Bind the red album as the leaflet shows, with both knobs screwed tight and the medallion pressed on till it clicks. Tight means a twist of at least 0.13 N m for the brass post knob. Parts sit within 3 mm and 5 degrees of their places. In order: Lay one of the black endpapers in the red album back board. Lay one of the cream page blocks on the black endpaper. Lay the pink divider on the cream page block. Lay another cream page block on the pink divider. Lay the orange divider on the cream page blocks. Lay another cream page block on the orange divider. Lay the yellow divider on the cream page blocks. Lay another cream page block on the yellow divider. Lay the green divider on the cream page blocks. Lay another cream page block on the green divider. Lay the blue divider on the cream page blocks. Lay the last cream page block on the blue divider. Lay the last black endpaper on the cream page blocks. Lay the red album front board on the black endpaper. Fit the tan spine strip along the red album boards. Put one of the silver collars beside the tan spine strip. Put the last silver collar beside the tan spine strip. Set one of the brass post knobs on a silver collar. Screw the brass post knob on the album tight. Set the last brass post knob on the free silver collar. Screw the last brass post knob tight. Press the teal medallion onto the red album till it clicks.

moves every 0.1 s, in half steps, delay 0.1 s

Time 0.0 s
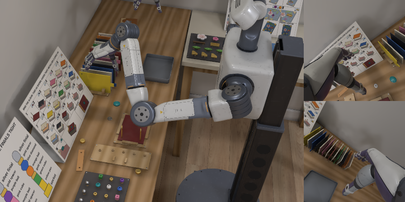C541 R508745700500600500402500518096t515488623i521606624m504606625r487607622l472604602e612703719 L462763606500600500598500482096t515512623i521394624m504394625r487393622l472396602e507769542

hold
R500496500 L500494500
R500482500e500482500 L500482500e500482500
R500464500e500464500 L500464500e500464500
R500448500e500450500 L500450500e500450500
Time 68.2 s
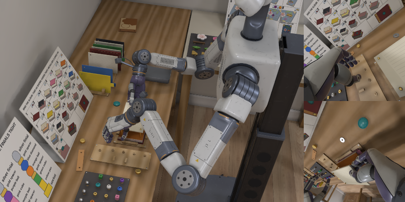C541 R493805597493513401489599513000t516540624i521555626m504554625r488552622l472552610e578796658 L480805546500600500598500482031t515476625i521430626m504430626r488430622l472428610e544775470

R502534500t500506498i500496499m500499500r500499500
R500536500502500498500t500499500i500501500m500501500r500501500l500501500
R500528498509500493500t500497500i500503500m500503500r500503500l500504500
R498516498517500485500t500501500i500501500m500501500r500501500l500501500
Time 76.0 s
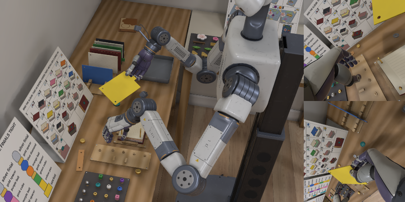C541 R488781612456521413479592533000t516542623i521555625m504554624r488553621l473552609e580798654 L480805546500600500598500482031t515476625i521430626m504430626r488430622l472428610e544775470

R509572437484444471500e466482523
R509572439486446471500t500517493i499487494r500499500e460478523
R508562451490456475500
R507546462492466481500
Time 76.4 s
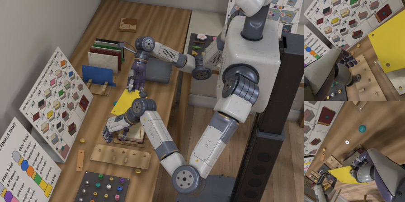C541 R491793601489517402487597519000t516542623i522555625m504554624r488553622l473552609e575796656 L480805546500600500598500482031t515476625i521430626m504430626r488430622l472428610e544775470

R504524478495482490500
hold
hold
hold
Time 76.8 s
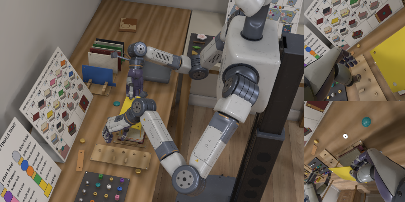C541 R492797597501514401492599514000t515541623i522554624m504554624r488553622l473552609e570795655 L480805546500600500598500482031t515476625i521430626m504430626r488430622l472428610e544775470

R500506500498498498500e497498508
R500514500497494494500e495494514
R500522500493492491500e491492515
R498524502491492489500e491490513
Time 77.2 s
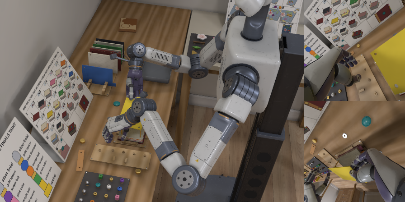C541 R492799597504513401494599513000t515541623i522554624m504554624r488554622l473552609e570794656 L480805546500600500598500482031t515476625i521430626m504430626r488430622l472428610e544775470

R500520500493494491500t501518492i498489495r500497499
R500514500495496494500
R502516500
R500518500
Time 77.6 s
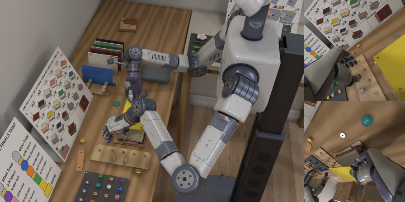C541 R492802597509508401499600508000t515541623i521554625m504554624r487553622l473552609e569793657 L480805546500600500598500482031t515476625i521430626m504430626r488430622l472428610e544775470

R500518500
R500514500
R500508500
hold
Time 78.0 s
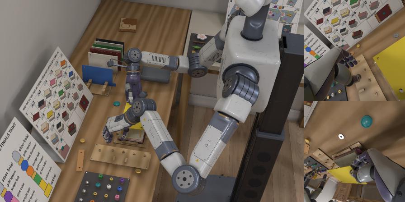C541 R492805597509507401499600507000t515542623i521555625m504554624r487553622l473552609e569793657 L480805546500600500598500482031t515476625i521430626m504430626r488430622l472428610e544775470

hold
hold
R500494500506500503500
R500490500509500507500
R498484500513500509500
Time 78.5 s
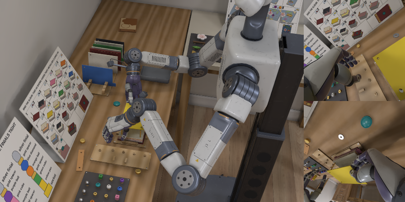C541 R492805597509510401498600510000t515542623i521555625m504554624r487553622l473552609e569793657 L480805546500600500598500482031t515476625i521430626m504430626r488430622l472428610e544775470

R498486500515500509500
hold
R498500500506500503500
R500504500
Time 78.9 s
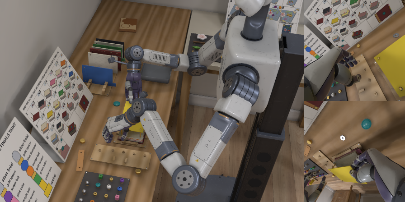C541 R492803597508518402493598517000t515542623i521555625m504554624r487553622l473552609e568792658 L480805546500600500598500482031t515476625i521430626m504430626r488430622l472428610e544775470

R502506500
R504508500
hold
R500506500
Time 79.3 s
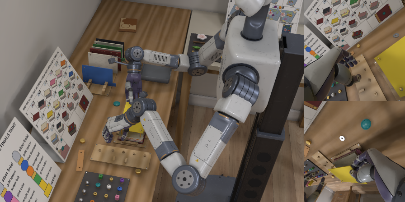C541 R492804597508519402493598518000t515542623i521555625m504554624r487553622l473552609e569793659 L480805546500600500598500482031t515476625i521430626m504430626r488430622l472428610e544775470

hold
R498504500
hold
hold
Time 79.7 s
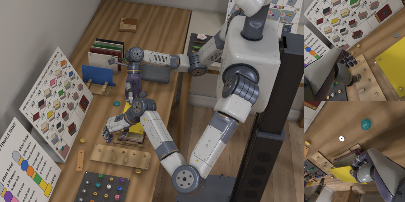C541 R492805597508518402493598518000t515542623i521555625m504554624r487553622l473552609e569793658 L480805546500600500598500482031t515476625i521430626m504430626r488430622l472428610e544775470

hold
R500510500
R500522500t500513495i499490496m500497499
R502532500t500504499i500497499m500499500r500499500
R500534500504500498500t500499500i500501500m500501500r500501500l500501500
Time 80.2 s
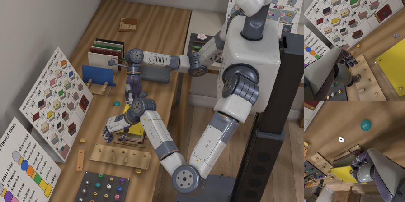C541 R492808597508518402493598518000t515541623i521555625m504554624r487553622l473552609e569793658 L480805546500600500598500482031t515476625i521430626m504430626r488430622l472428610e544775470

R500524498511500491500t500498500i500502500m500502500r500502500l500502500
R498512498519500484500t500501500i500500499m500500499r500501500l500501500
R500504504522500482500t500499500i500502500m500502500r500502500l500502500
R501502512519500484500l500502500
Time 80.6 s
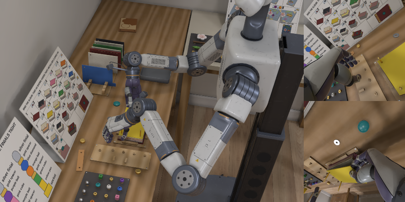C541 R492812597510528404501596528002t515539624i521557624m504556624r487555622l473554609e566792658 L480805546500600500598500482031t515476625i521430626m504430626r488430622l472428610e544775470

R505496533511500489500t500499499
R506486553500502496500i500499500
R508474573491506507500i500499500r500500499
R511468583487512517500t500499500m500501500r500502499l500502500
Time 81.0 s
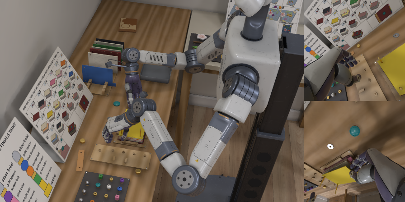C541 R493811604510531405505595531004t515538623i521558625m504557625r487556622l473556609e565790660 L480805546500600500598500482031t515476625i521430626m504430626r488430622l472428610e544775470

R513470581491524531500t500498501i500501500r500504500l500506500
R514476575496536542500t500497501i500502500m500502500
R514478571502542546500t500497501
R516480572502544548500i500501501
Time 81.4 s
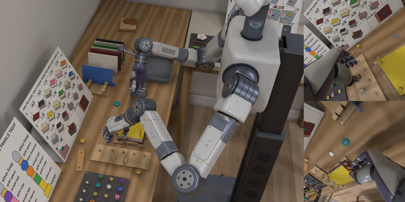C541 R494805620487526404489596527007t515536624i521558625m504559625r487559622l473561609e580792669 L480805546500600500598500482031t515476625i521430626m504430626r488430622l472428610e544775470

R514482567502544548500m500500501
R514484569502546550500
R512484569504546549500
R510486571508544545500
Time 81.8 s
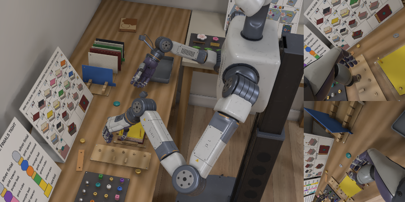C541 R496801634452517414468588536009t515535624i521559626m504559626r487560622l473562609e604796670 L480805546500600500598500482031t515476625i521430626m504430626r488430622l472428610e544775470

R507492577519544540500
R503496583529546533500
R501500586538546525500
R500500590540548524500
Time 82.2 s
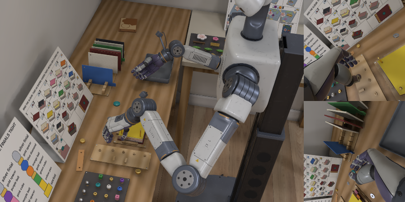C541 R496799650426513434461571558009t515535624i521559626m504559626r487560622l473562609e620798661 L480805546500600500598500482031t515476625i521430626m504430626r488430622l472428610e544775470

R498504588540548522500e517516423
R496504588540548522500e507514436
R492508592543548518500e491514443
R488512593543548512500e471516439
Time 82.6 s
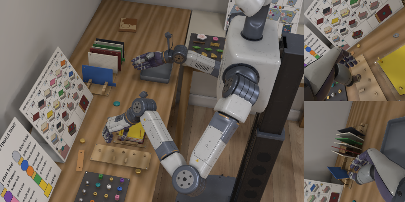C541 R495799669408515465475546585009t515535624i521559626m504559626r487560622l473562609e625801648 L480805546500600500598500482031t515476625i521430626m504430626r488430622l472428610e544775470

R482516595544552506500e446518431
R478518592542552502500e426518427
R474520588538552499500e411516432
R471520582536548499500e404510448
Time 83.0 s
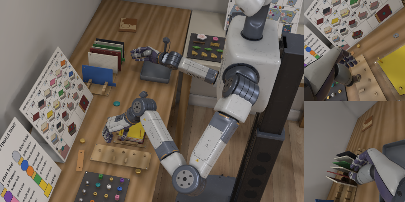C541 R492802689401516501504518598009t515535624i521559626m504559626r487560622l473562609e617804637 L480805546500600500598500482031t515476625i521430626m504430626r488430622l472428610e544775470

R466518563530538499500e416504473
R468514541522526500500e436500499
R478508522512516501500e463500509
Re483500507
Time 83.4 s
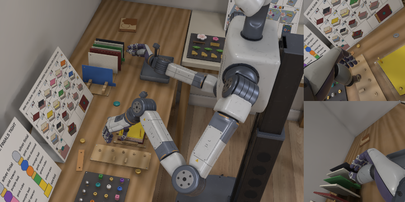C541 R487805702404514526526499597009t515535624i521559626m504559626r487560622l473562609e602805632 L480805546500600500598500482031t515476625i521430626m504430626r488430622l472428610e544775470

R498500502
hold
hold
R492500501
R482502502
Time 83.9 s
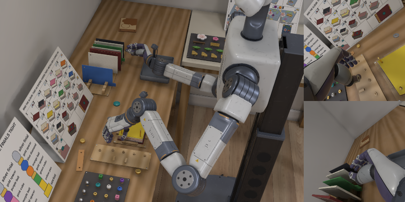C541 R487805702405513528528498596009t515535624i521559626m504559626r487560622l473562609e600805632 L480805546500600500598500482031t515476625i521430626m504430626r488430622l472428610e543775470

R469502505
R463504507
R465502507
R475502506i500498499m500499499r500498500l500499501
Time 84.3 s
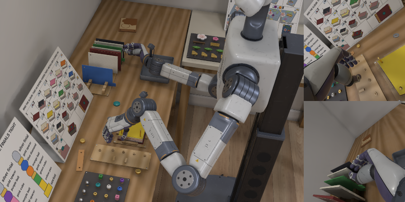C541 R482805703405513528528499596009t515535624i521559626m504559626r487560622l473562609e595805634 L480805546500600500598500482031t515476625i521430626m504430626r488430622l472428610e544775470

R486502503t500504499i500496499m500498499
Rt501510497i499494498m500497499r500493500l500493500
Rt501517494i499491497m501495498
Rt502521491i499489495m501494497
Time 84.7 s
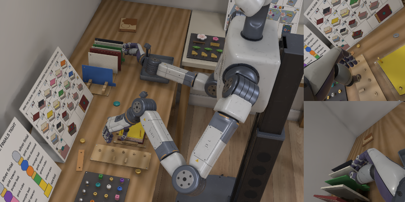C541 R478806704405513528528498596004t515538623i521556625m504557625r487557622l473560610e591804634 L480805546500600500598500482031t515476625i521430626m504430626r488430622l472428610e544775470

Ri499488495r501495498
Rm500495498r501494497
R500494498
R502484498
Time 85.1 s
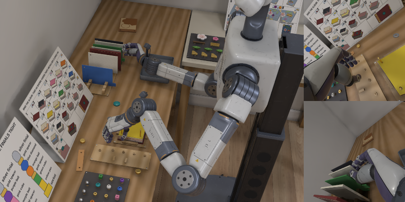C541 R478806704405513528528498596000t516541622i520555624m505556624r487555622l473555609e591804634 L480805546500600500598500482031t515476625i521430626m504430626r488430622l472428610e544775470

R504458498
R510428499e512500523
R520392498e528498569
R529372492e539492606
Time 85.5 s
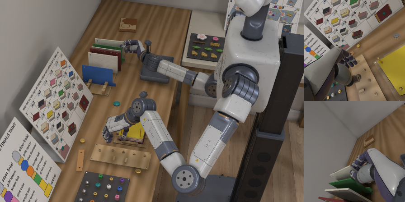C541 R479799704405513528528498596000t515541622i520555624m504555624r487554622l473555609e592804635 L480805546500600500598500482031t515476625i521430626m504430626r488430622l472428610e544775470

R533374485494496499500t502519492i500486495r500499500l500499500e530488593
R531394471488490499500e517488558
R523430446476476500500e518494530
R515464419466466499500t501519492i500485494m500496499l500499500e526496520
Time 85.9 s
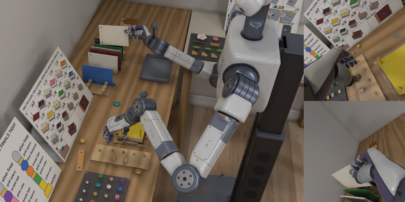C541 R485776701404515525526502597000t516541623i520556625m504554624r487552621l473554609e598803651 L480805546500600500598500482031t515476625i521430626m504430626r488430622l472428610e544775470

R512490403456458500500e531496519
R511500399454456500500e531496519
R511504401452454498500e526494520
R508504402452454494500e518492526
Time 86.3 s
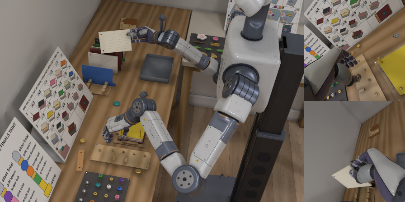C541 R487771682402518496501528596000t516540623i519555625m504554624r487552621l473553609e603802655 L480805546500600500598500482031t515476625i521430626m504430626r488430622l472428610e544775470

R506506408455456488500e505488535
R505510414456458480500
R505514420458458476500
R503514420456456474500
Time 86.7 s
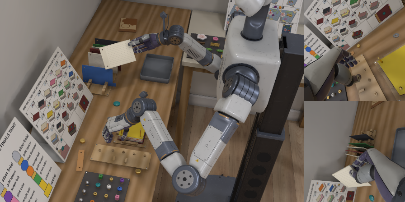C541 R489773663409518463479556580000t516540623i519555625m504554624r487552621l473553609e604800660 L480805546500600500598500482031t515476625i521430626m504430626r488430622l472428610e544775470

R503516420456456472500
R501516422458456472500
R501522420462458473500
R499528416466458473500e459494505
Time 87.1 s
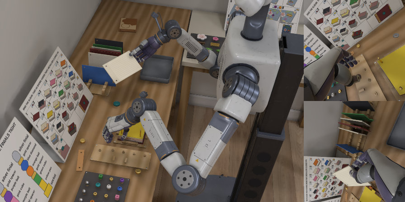C541 R491776645428518433471580553000t516540623i519555625m504554624r487552621l473553609e598799663 L480805546500600500598500482031t515476625i521430626m504430626r488430622l472428610e544775470

R498538407474458474500
R496548401482458474500
R497554395488458477500
R497558393490458477500t500520491i501485493
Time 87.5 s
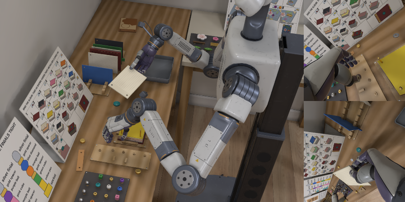C541 R492784624456514411476593527000t516540623i519555625m504554624r487552621l473553609e588798662 L480805546500600500598500482031t515476625i521430626m504430626r488430622l472428610e543775470

R497558395490458477500
R497556397490460477500
R497544415492466481500i498488495
R499532436493476487500
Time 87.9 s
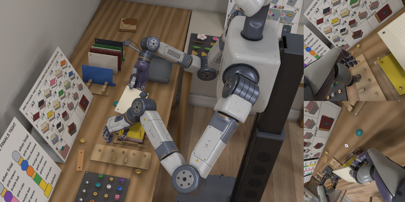C541 R492793606481513403483597516000t516539623i523554625m504554624r487554622l473553609e581798657 L480805546500600500598500482031t515476625i521430626m504430626r488430622l472428610e543775470

R501518468497488494500
R501508488
hold
hold
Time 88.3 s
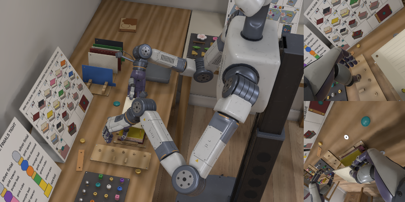C541 R492798597493510401488599511000t515540623i521555625m504554624r487553622l473553609e576797653 L480805546500600500598500482031t515476625i521430626m504430626r488430622l472428610e543775470

hold
R500504500498500496500
R500510500497502494500e501498510
R500516500493504489500e505496514
